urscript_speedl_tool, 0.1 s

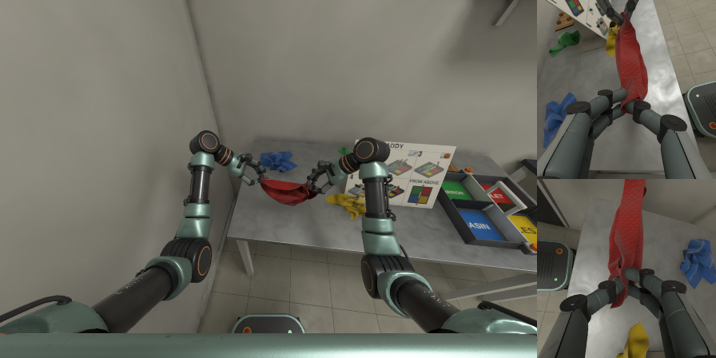R 161 517 423, -52 84 18, -5 -24 97, 0, tips 0 -9 145, 12 6 147, -12 5 146. L -28 503 445, 70 71 6, -22 29 -93, 0, tips 0 6 146, 12 -7 147, -12 -7 148. Base. Head 0 49. Camera 1552, 0 75 66, 100 0 0

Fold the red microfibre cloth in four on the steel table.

speedl(in_tool([0.040, -0.001, -0.076, -0.16, 0.15, 0.38]), a=5) # right
rq_move(255) # right
set_thumb([0.000, 0.000, 0.000]) # right
set_index([0.000, 0.000, 0.000]) # right
set_middle([0.000, 0.000, 0.000]) # right
speedl(in_tool([0.033, 0.013, -0.063, 0.06, 0.01, -0.57]), a=5) # left
rq_move(255) # left
set_thumb([0.000, 0.000, 0.000]) # left
set_index([0.000, 0.000, 0.000]) # left
set_middle([0.000, 0.000, 0.000]) # left
set_base([0.000, 0.000, 0.00])
set_head([0.00, 0.00])
